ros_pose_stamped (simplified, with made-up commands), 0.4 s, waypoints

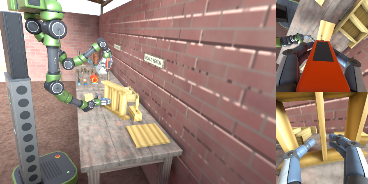R 548 -157 133, 99 -13 0, -13 -99 0, 36, tips 0 -27 145, 12 26 146, -12 26 147. L 606 -39 419, 1 0 -100, 99 14 1, 35, tips 0 26 144, 12 -27 146, -12 -26 146. Base. Camera -316 -1448 745, 66 69 -31, 74 -67 8
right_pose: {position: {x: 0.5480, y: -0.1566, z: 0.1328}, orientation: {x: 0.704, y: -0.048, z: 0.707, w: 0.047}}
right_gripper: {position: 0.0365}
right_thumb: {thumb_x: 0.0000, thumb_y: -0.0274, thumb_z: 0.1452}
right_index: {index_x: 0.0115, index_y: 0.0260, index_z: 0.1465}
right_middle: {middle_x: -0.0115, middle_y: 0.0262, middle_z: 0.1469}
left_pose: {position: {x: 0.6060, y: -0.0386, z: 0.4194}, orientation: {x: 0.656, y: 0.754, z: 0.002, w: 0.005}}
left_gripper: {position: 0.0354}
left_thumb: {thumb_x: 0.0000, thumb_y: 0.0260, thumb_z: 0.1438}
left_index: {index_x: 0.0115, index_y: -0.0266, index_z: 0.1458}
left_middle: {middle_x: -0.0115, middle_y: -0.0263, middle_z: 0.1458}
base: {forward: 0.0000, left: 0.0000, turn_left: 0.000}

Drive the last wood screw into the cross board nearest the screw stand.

right_thumb: {thumb_x: 0.0000, thumb_y: -0.0275, thumb_z: 0.1451}
right_index: {index_x: 0.0115, index_y: 0.0261, index_z: 0.1462}
right_middle: {middle_x: -0.0115, middle_y: 0.0264, middle_z: 0.1469}
left_pose: {position: {x: 0.6055, y: -0.0379, z: 0.4157}, orientation: {x: 0.656, y: 0.754, z: 0.002, w: 0.001}}
left_gripper: {position: 0.0205}
left_thumb: {thumb_x: 0.0000, thumb_y: -0.0060, thumb_z: 0.1297}
left_index: {index_x: 0.0115, index_y: 0.0003, index_z: 0.1365}
left_middle: {middle_x: -0.0115, middle_y: 0.0004, middle_z: 0.1366}
